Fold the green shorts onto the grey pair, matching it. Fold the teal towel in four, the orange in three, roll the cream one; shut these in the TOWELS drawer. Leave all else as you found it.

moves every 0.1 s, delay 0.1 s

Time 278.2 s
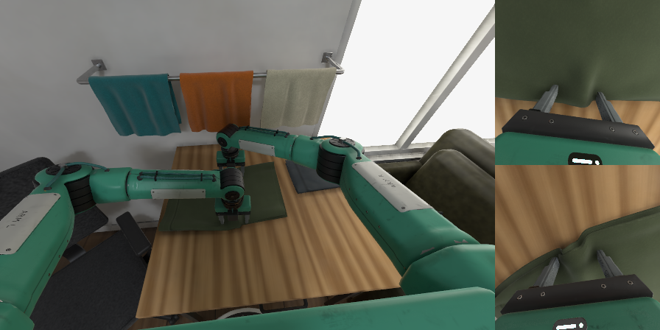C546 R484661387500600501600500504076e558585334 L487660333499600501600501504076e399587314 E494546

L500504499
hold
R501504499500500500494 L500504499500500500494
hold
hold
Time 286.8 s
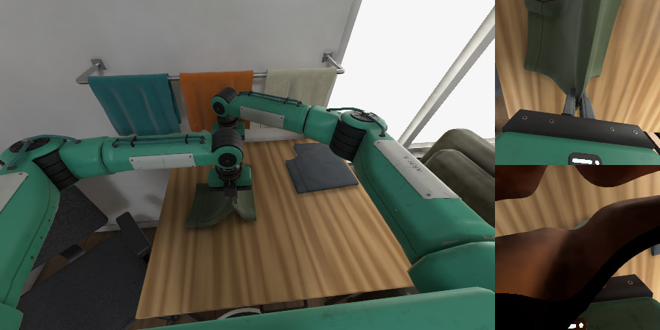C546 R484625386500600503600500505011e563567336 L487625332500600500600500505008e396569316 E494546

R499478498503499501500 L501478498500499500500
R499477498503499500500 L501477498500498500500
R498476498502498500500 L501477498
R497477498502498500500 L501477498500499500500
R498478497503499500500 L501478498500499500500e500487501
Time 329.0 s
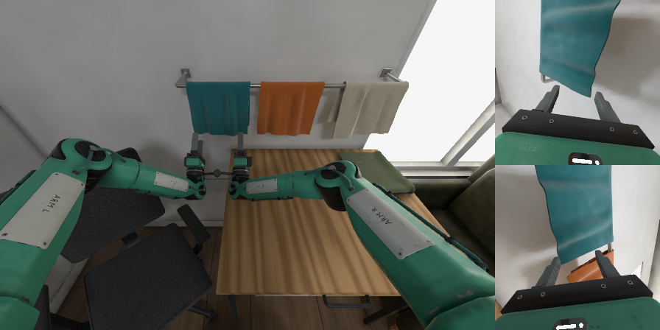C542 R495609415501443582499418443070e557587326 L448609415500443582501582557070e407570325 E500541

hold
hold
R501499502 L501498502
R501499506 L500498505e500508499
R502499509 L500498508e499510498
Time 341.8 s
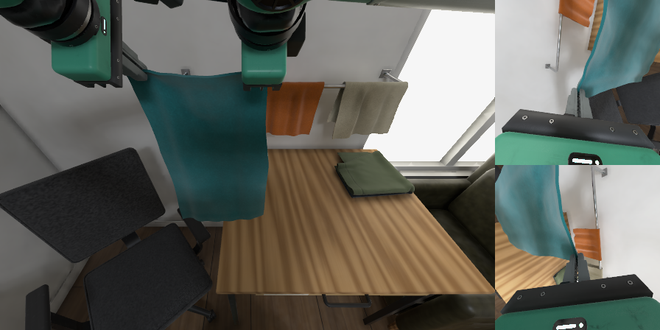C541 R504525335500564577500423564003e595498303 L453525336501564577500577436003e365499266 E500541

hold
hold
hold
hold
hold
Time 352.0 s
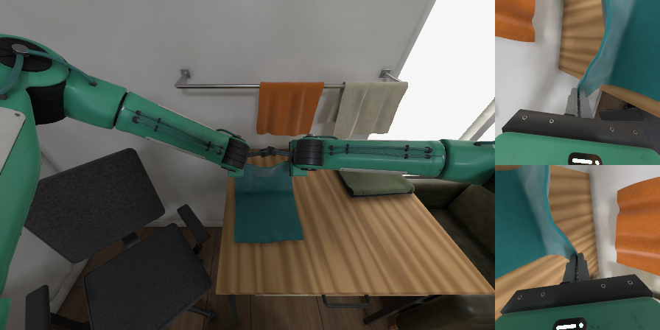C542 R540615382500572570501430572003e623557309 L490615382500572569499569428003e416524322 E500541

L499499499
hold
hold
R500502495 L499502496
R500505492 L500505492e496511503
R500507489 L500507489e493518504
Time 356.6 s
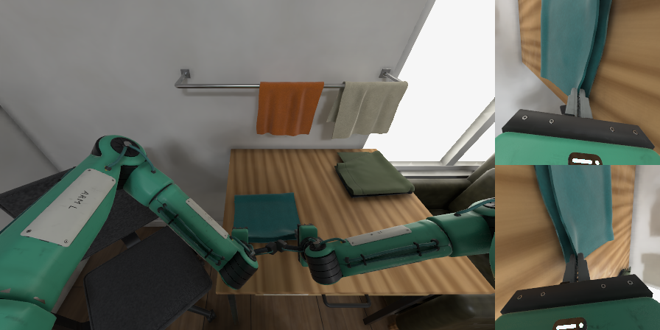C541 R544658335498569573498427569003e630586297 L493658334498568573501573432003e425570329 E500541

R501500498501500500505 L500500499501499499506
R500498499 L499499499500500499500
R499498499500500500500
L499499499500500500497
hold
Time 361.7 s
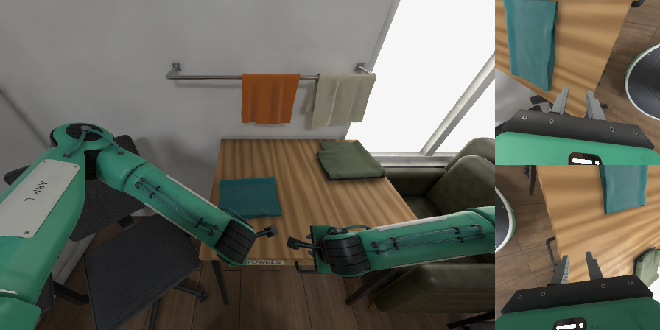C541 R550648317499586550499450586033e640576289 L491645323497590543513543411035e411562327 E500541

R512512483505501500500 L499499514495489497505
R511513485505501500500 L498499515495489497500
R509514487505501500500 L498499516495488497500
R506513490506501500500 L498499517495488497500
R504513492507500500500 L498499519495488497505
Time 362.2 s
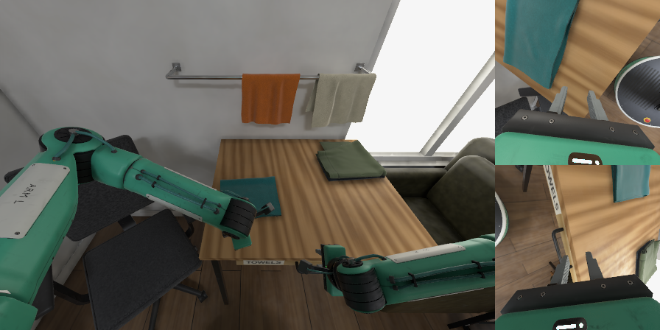C541 R556655310500581558501442581033e644583282 L490645331494594533534534412040e407563326 E500541

R503515493508500500500 L498499519494487497500e495500499
R503517494508500500500e498514496 L499499519494487496500
R503518494509500500500e496513498 L499499520495488496500
R502517495509500500500e496515496 L498498520495488497505
R501519495509500500500e498522490 L498500518495487497500
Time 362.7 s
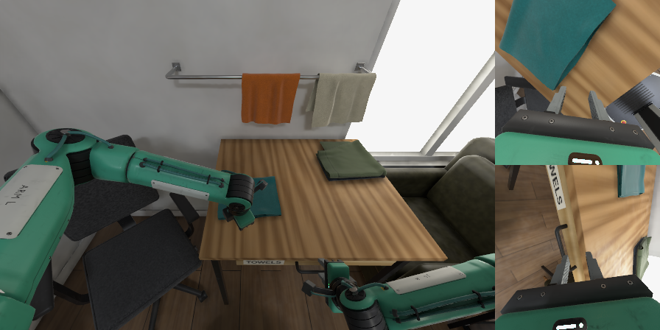C541 R558663307500573569501431573033e643589279 L490645341493597523553523419045e406563326 E500541

R502518495509500500500e499523485 L499498519495487496500
R502518494509500500500 L499498518495488496500
R502517495509500500500 L499499517495488497505
R501516495509500500500 L499499516495489497500
R501514496509500501500 L499499514495489497500
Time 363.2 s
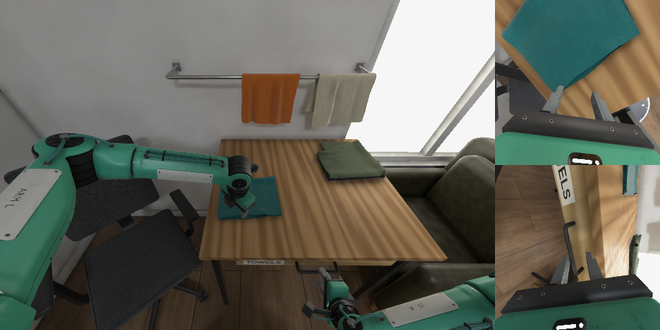C541 R560674305500559581500419559033e641602274 L490645352495599510573510433055e405567326 E500541

R501513496508500500500 L499498513496489497500
R501512496507500500500 L499498511496490497505
R500510497507500500500 L499499509496491497500
R501507497506500500500 L499499507497492498500
R500503498504500500500e498506495
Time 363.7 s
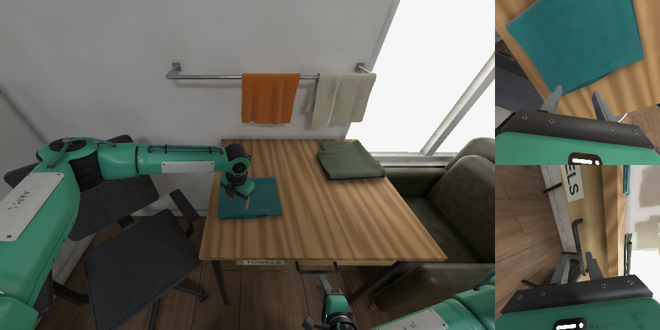C541 R561681303500547588501412547033e638609272 L489644359499600501585501447060e406569325 E500541

L500499500
L500499499500500500500
hold
hold
hold
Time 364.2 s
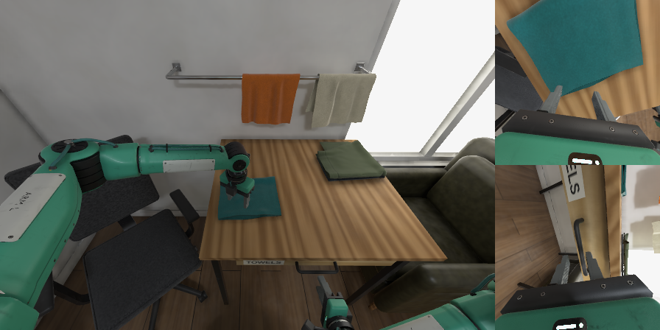C541 R561682303500545589501411545033e638610270 L490645359500600500586500449060e406569325 E500541

E493507
E473525
E451545
E442553
E454542
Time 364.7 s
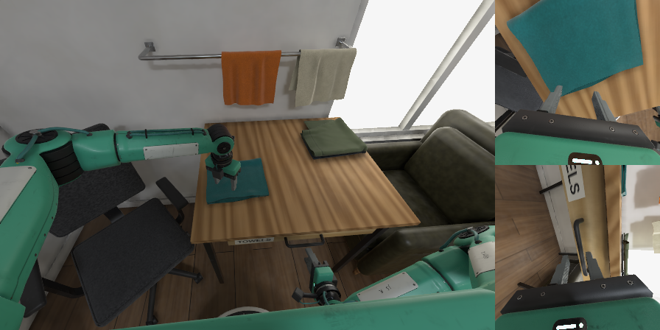C550 R548679313486545588494411544033e629606293 L469641358500600500593501463060e392566312 E491550

hold
hold
hold
hold
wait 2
R499501502
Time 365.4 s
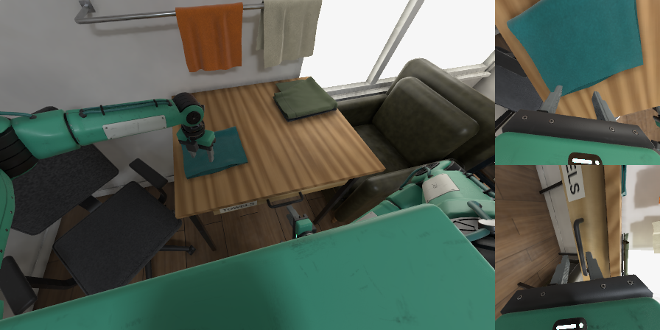C555 R540677319478545587490411544033e623605306 L457640356500600500596501472060e385564303 E486554

R498502505
R497502509
R496502511
R496503512
R497504513500500499497
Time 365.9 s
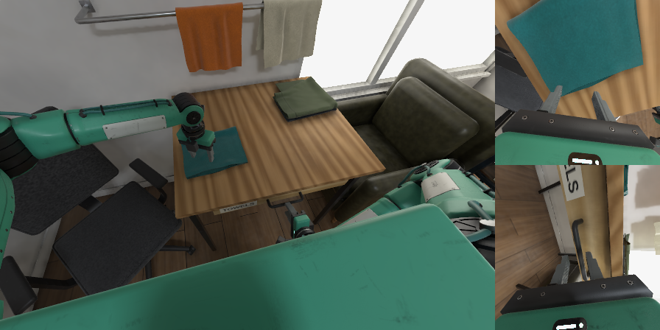C555 R539679324478545587490411544033e622604307 L457640356500600500596501472060e385564303 E486554

R497504513
R497503512
R497502509
R498501507
hold
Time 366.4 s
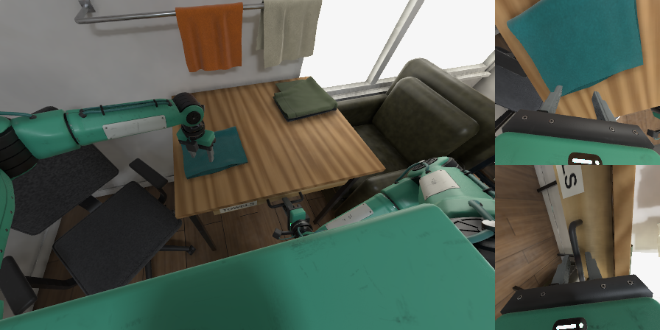C555 R538680330479545587489411544030e621604309 L457640356500600500596501472060e385564303 E486554

R499500500
R499499499500500500490
hold
hold
hold
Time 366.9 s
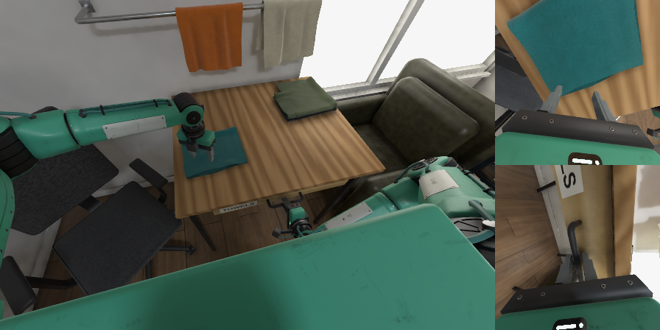C555 R538681330479545587489411544020e621604309 L457640356500600500596501472060e385564303 E486554

R500499499500500500490
hold
R500500499
R500500499500500500494
R500500499500500500494
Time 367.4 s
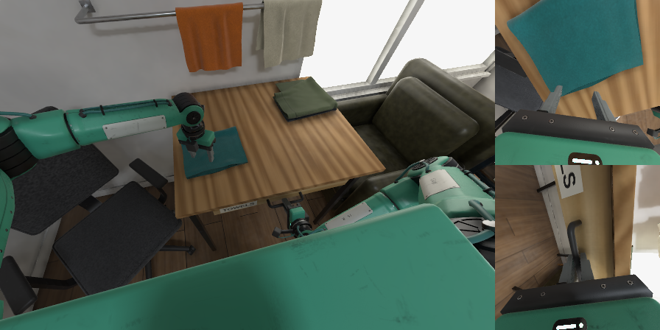C555 R538681331479545587489411544012e621604309 L457639356500600500596501472060e385564303 E486554

R500500499499500500494
Re497499504
hold
hold
hold
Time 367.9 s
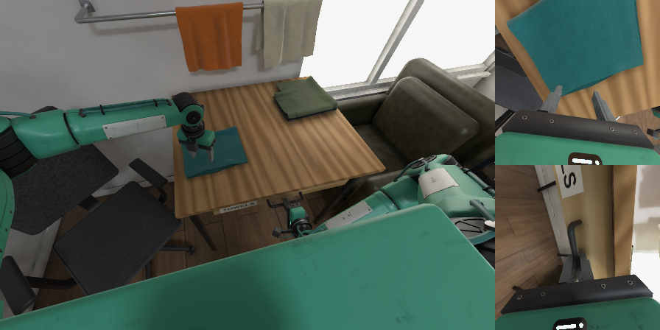C555 R538680331479545586488411544012e620603310 L457639356500600500596501472060e385564303 E486554

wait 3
R500500497
R501500494
R502500491499501501500
R502500490
R502500490
R503500489498501501500
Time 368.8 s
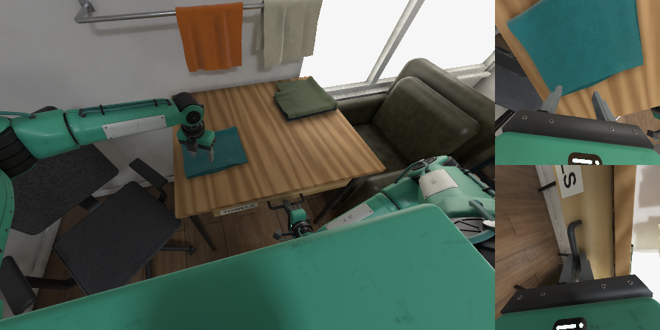C555 R538680328479546586489411544012e621604309 L457639356500600500596500472060e385564303 E486554

R503500486
R504500484497501500500
R504501483496500500500
R504501482
R505501481497500501500e502500497
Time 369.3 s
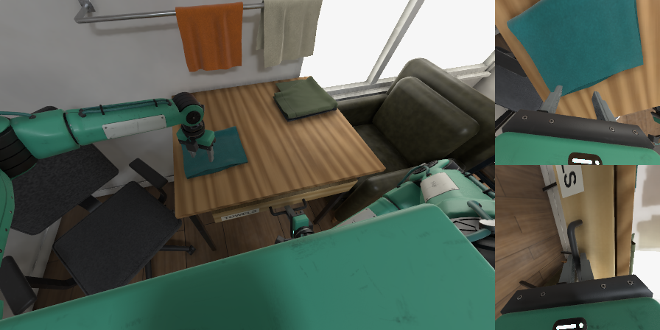C555 R540680321480549585488413548012e622605306 L458639356500600500596500472060e385564303 E486554

R505501479496501500500
R505501479495501500500
R505501478496500500500
R505501477496500501500
R506501476496500501500
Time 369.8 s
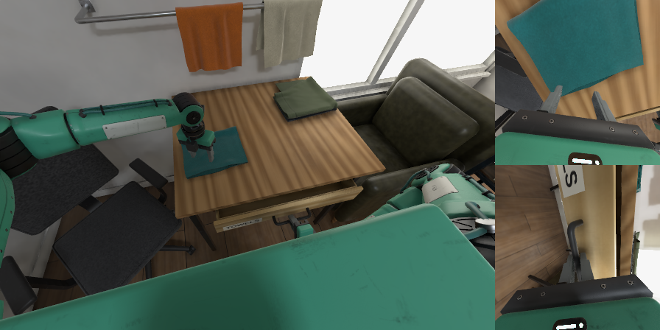C555 R543681311481553582487416552012e624606303 L457639356500600500596500472060e385564303 E486554

R506502476495500500500e510503485
R506502477495500500500
R506502476495501500500
R506502477496501500500
R505502478496500501500
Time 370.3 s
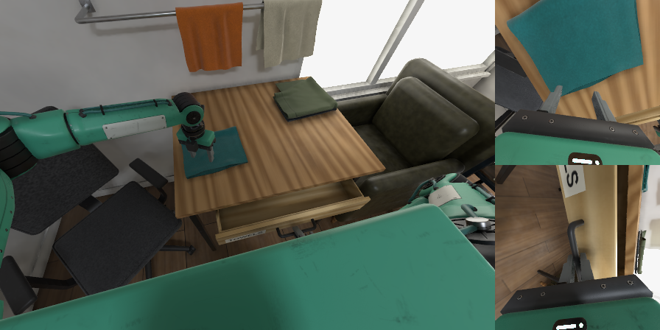C555 R545681300481558579486419557012e627608298 L457639356500600500596500472060e385564303 E486554

R505502478496500501500
R505502479495501500500e505502489
R505502480495501500500e508502485
R504502481496500500500e507501487
R504502482496500501500e504501492
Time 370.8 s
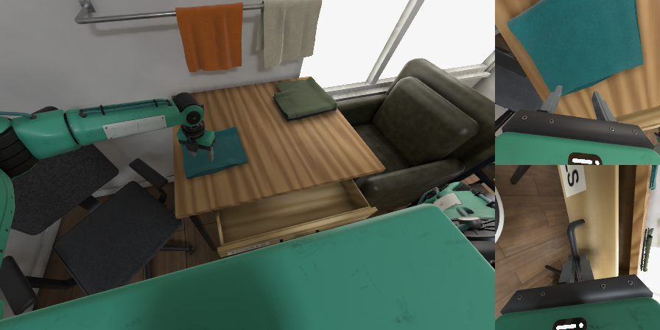C555 R548681290482563576485422561012e629610292 L457640356500600500596500472060e385564303 E486554

R504503484496500501500
R503503486496501500500
R503503487496501500500
R502503490
R501503493497500501500
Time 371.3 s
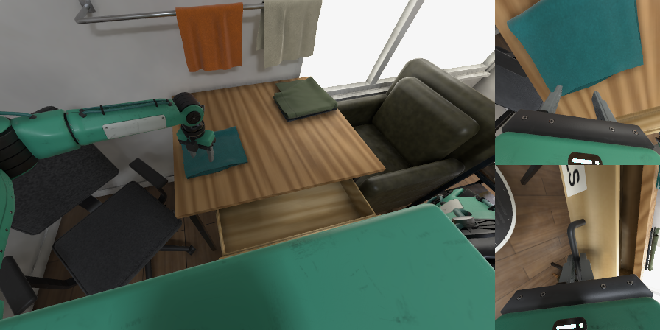C555 R549681283483567573484425565012e630611289 L457639356500600500596500472060e385564303 E486554

hold
hold
hold
R501502497
R501502495
R502502493
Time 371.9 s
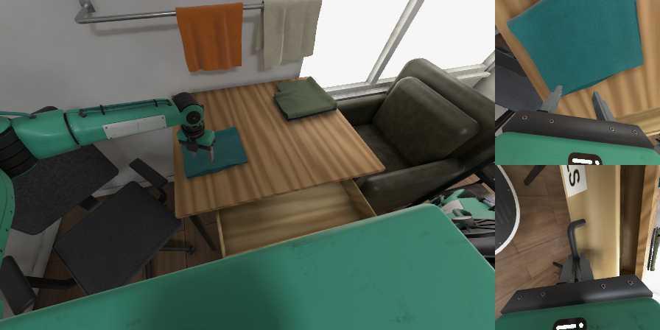C555 R550681281483568572484426566012e631611289 L457639356500600500596500472060e385564303 E486554

R502502492498501501500
R502502492
R502502493
R502502493498500501500
R503502493
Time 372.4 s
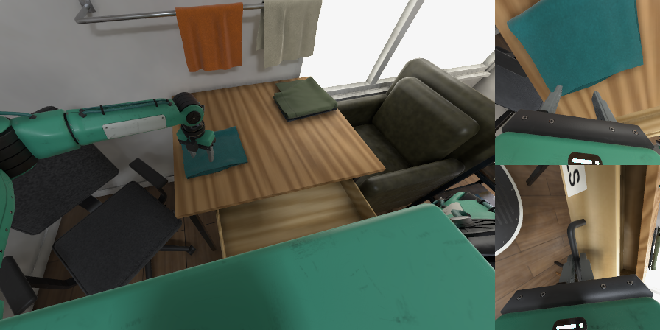C555 R550681278483568571483427566012e631611287 L457639356500600500596500472060e385564303 E486554

R503502492
R503502492498501501500
R503501493
R503501493
R503501493e504499493
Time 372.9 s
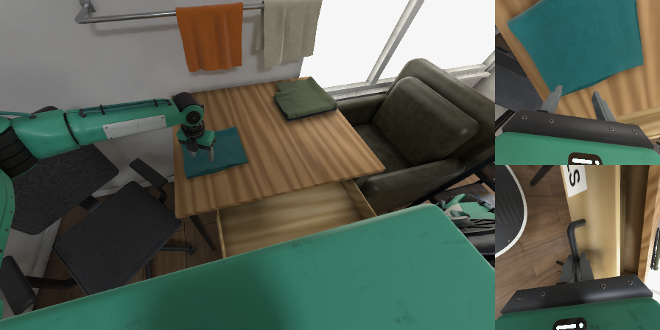C555 R551681275483569570483428567012e632612286 L457639356500600500596500472060e385564303 E486554

R503501493498501501500e505498492
R503501493e504498494
R503501493e503499495
R503501493e502499495
R503501493
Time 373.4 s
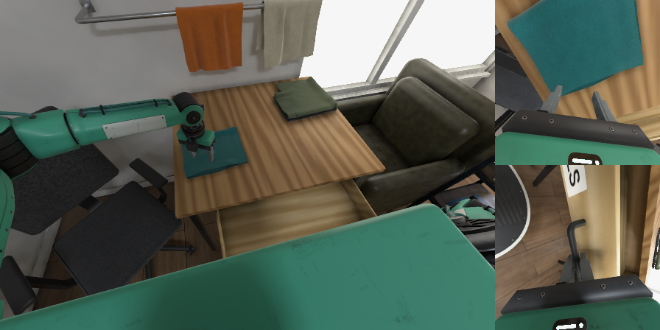C555 R552681272483570569483429568012e633612283 L457639356500600500596500472060e385564303 E486554

R503501493
R503501493
R503501493498501500500
R503501493
R503501493
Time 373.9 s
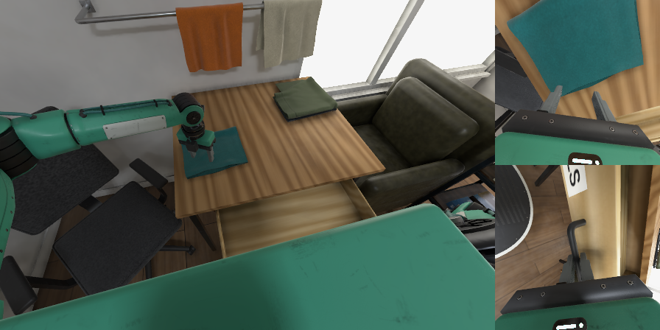C555 R553681268483571568483430569012e633613281 L457640356500600500596500472060e385564303 E486554

R503501493
R503501493499501501500
R503501493
R503501493
R503501493
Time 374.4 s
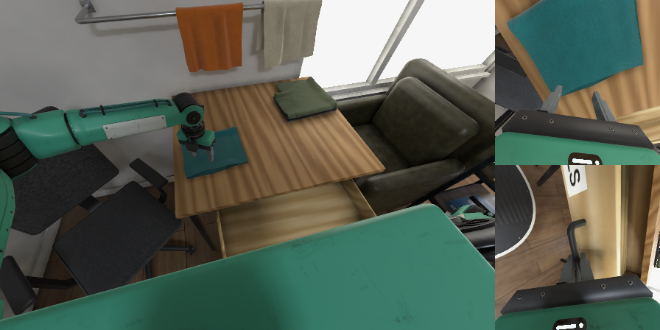C555 R553681266483571568483430569012e633613280 L458640356500600500596500472060e385564303 E486554

R503501493498501501500
R503501493e504498494
R503501493e505498493
R503501493e504499494 L500499499
R503501493e503498495
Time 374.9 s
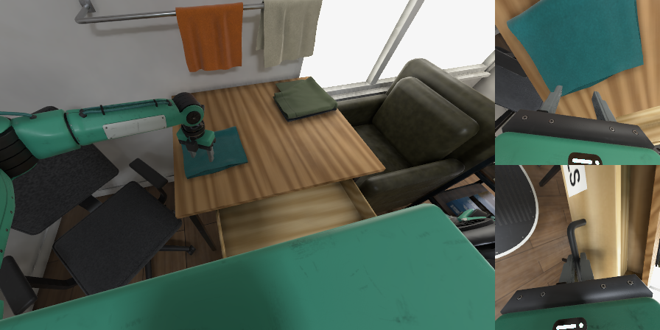C555 R554681263483572568483430570012e634613277 L458639356500600500596500472060e385564303 E486554

R503501493e503498495
R503501493
R503501493498501500500
R503501493
R503501493
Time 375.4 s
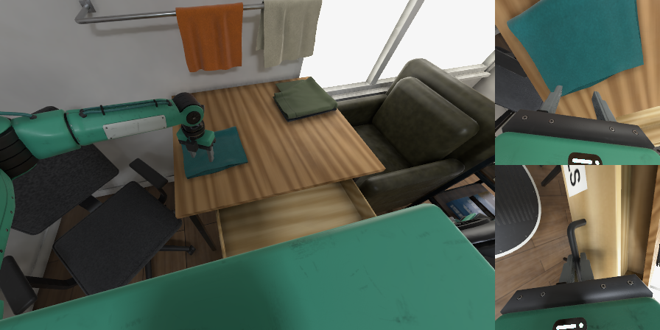C555 R555681259483573567483431570012e635614274 L457640356500600500596500472060e385564303 E486554

R503501493
R503501493
R503501493
R503501493
R503501493498501501500
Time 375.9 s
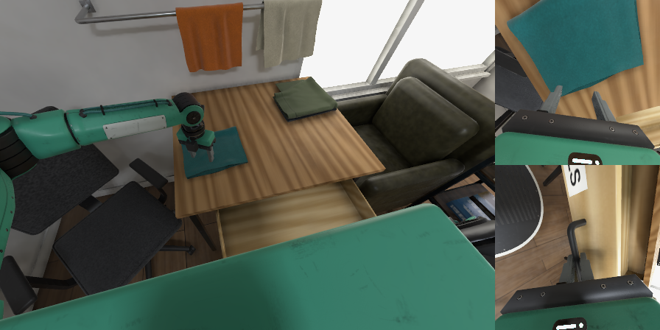C555 R556681256483573567483431570012e635614273 L457640356500600500596500472060e385564303 E486554

R503501493
R503501493
R503501493
R503501493
R503501491
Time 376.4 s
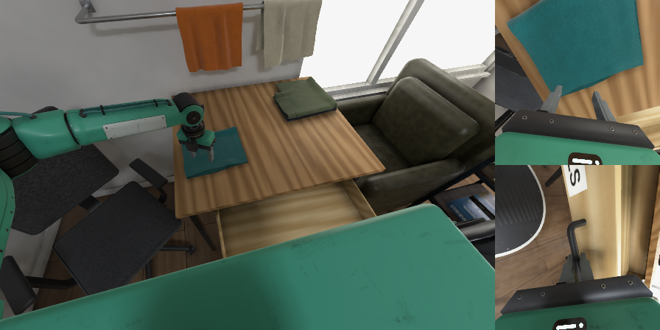C555 R556681254483573566483432571012e635615271 L457640356500600500596500472060e385564303 E486554

R504501489498501500500
R501500499499500500500
hold
hold
hold
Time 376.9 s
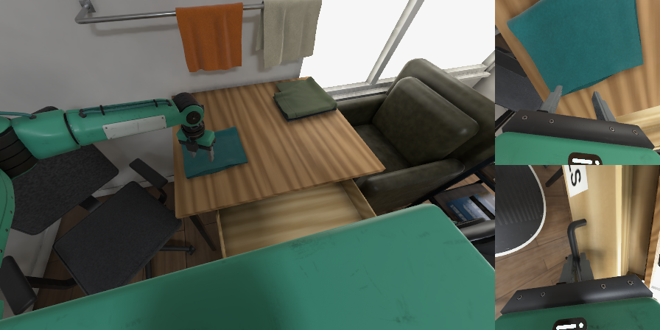C554 R556681255483573566482432571012e635614272 L457639356500600500596501472060e385564303 E486554

hold
hold
R500499499500500500500
hold
hold
hold
R500499499500500500500
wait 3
R500499499500500500510
R500499499500500500503
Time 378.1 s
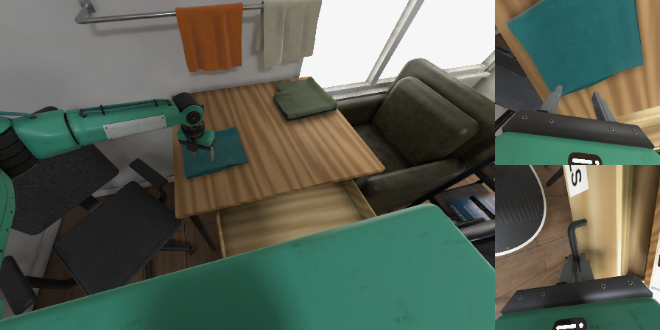C555 R556681254483573566481432571013e635614272 L457640356500600500596501472060e385564303 E486554

R499499499500500500517
R499500499
hold
hold
R500499499
R501496495500501501500
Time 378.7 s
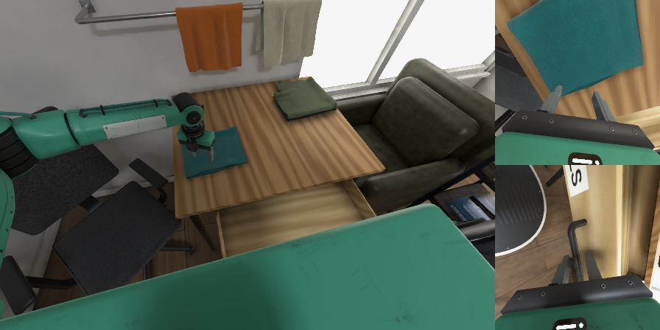C555 R556681254483573566481432571030e635614272 L457640356500600500596501472060e385564303 E486554

R503493491499502501500
R504490488e506496489
R503488487500501500500e508495484
R503486487
R503486489
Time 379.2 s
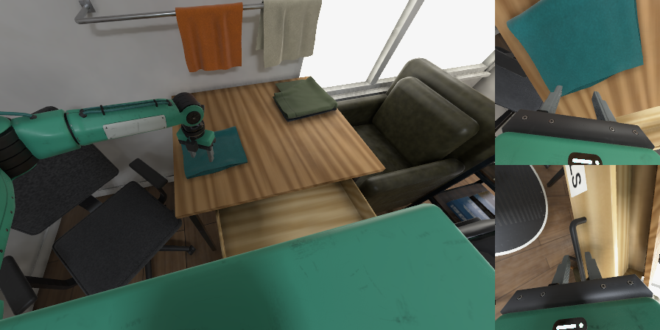C555 R557677250483574565483433572030e637613267 L457640356500600500596501472060e385564303 E486554

R501491494
hold
hold
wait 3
R500500499
hold
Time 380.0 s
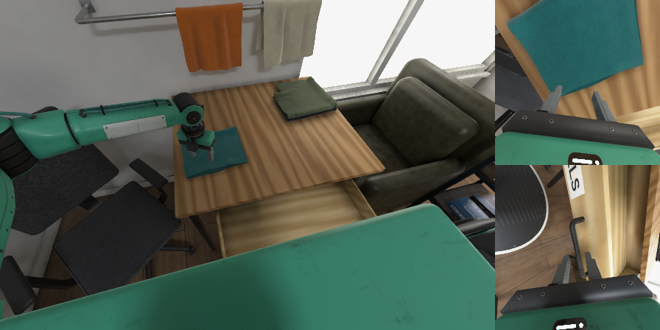C555 R558674247483574565483432572030e638612265 L457640356500600500596501472060e385564303 E486554

hold
hold
R509494502501500500503
R520488505501500500504
R530485508502500501500
R536486511503500501500
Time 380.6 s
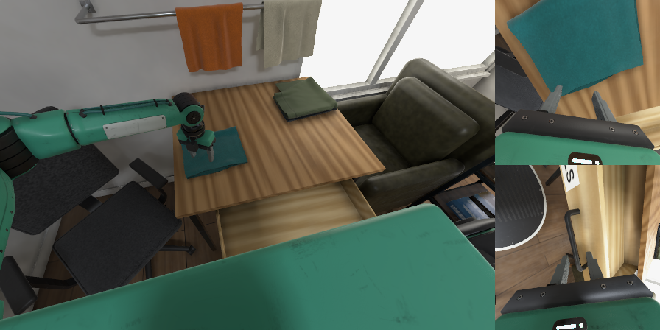C555 R566670250483573566484431571034e644603267 L457640356500600500596501472060e385564303 E486554

R541486512
R543485512502501500504
R543485513503501500500
R541486513503500501500
R537488512503500501500
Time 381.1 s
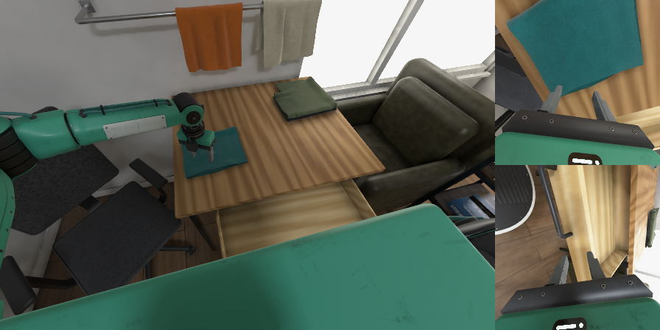C555 R588663257483570570485428568038e654573270 L457640356499600500596501472060e384564303 E486554

R531489512503500500506
R520491518501499499500
R510493525499499499504
R504495533498498499500
R501495539497497499504
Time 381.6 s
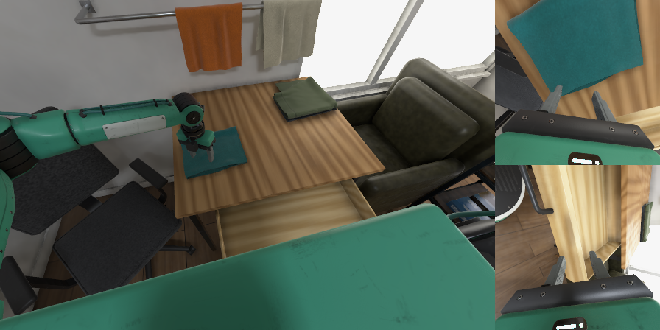C555 R598659269482569570484428568048e656553270 L457640356499600500596501472060e384564303 E486554

R499495543
R498496545498498499504e500469490
R498496549498497499500e499473490
R498497551498497499504
R496497548498497499500
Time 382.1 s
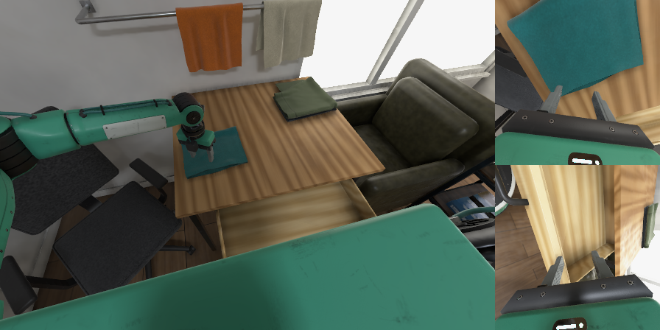C554 R598657294480573565480432571060e655537267 L457640356500600500596501472060e385564303 E486554

R494496545497497498503
R489494539496497497500
R483494534495496496500
R479494532494496495500
R478493532494496494505
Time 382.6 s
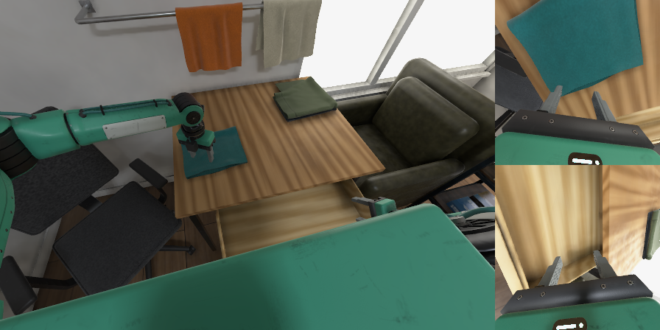C555 R591655315480580557472440575063e655537268 L457639356500600500596501472060e384564303 E486554

R476493531493495494500
R474493530493495495500
R473493529493495495500
R472493529492495494505
R470493528492495494500
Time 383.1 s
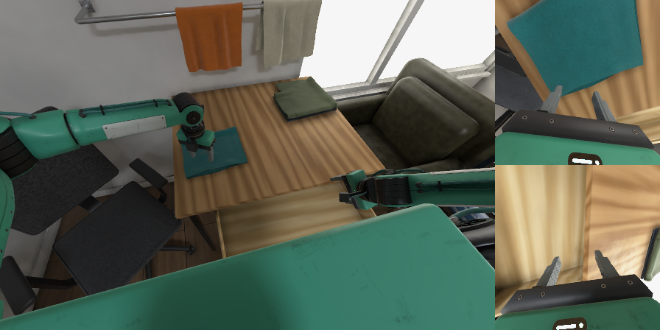C555 R577651332484588544459453578073e655551274 L457639356499600500596501472060e384564303 E486554

R469493527492494494500 L500499499500500500503
R468493527492494494500 L500499499500498500500
R468493527492494494505 L500500500500496500500
R467494526492494494500 L501501500500496500500
R468495525493495494500 L502500500500495500504
